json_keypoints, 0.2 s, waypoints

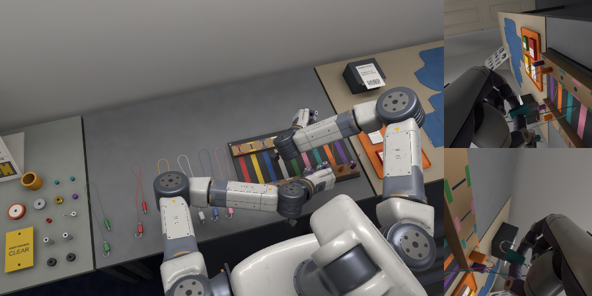R 545 -307 914, -1 -90 -44, 100 1 -4, 4, tips 19 33 106, 18 60 108, 7 45 62, -10 43 56, -22 42 51. L 371 -225 950, 78 -30 -55, 35 94 -1, 2, tips 18 -34 106, 19 -57 107, 7 -45 64, -10 -43 57, -22 -42 52. Base. Camera 37 179 1936, 44 -12 -89, -26 -97 0
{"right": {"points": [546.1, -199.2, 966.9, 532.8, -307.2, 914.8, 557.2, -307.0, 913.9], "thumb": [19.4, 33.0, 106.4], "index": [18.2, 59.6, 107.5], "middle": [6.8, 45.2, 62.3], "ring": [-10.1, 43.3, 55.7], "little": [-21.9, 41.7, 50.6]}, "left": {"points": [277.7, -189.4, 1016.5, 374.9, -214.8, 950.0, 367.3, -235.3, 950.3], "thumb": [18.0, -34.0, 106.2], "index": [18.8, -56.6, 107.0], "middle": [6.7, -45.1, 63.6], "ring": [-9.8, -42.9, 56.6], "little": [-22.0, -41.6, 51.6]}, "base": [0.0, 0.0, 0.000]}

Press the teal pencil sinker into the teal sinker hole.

{"right": {"points": [547.7, -202.8, 947.8, 534.4, -312.5, 900.0, 555.0, -313.1, 900.0], "thumb": [19.6, 38.0, 104.5], "index": [19.2, 53.4, 103.6], "middle": [6.8, 44.4, 62.8], "ring": [-10.4, 42.7, 56.0], "little": [-21.5, 41.7, 50.5]}, "left": {"points": [283.4, -231.7, 992.8, 387.6, -260.9, 939.8, 380.6, -279.7, 940.2], "thumb": [18.8, -39.9, 103.4], "index": [19.8, -50.9, 104.3], "middle": [6.7, -45.1, 63.4], "ring": [-9.9, -43.0, 56.4], "little": [-22.0, -41.6, 50.7]}, "base": [0.0, 0.2, 0.000]}
